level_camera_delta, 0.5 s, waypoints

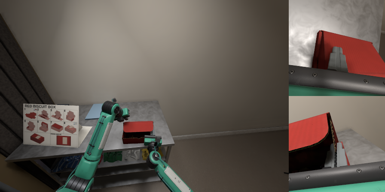R 58 577 479, 3 -4 100, 100 8 -3, 2. L -131 506 511, 25 84 48, 95 -30 4, 0. Base. Camera 1539, 0 52 85, 100 0 0

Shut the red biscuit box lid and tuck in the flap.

R501499500500500500498 L543535514476508499500 B500500500
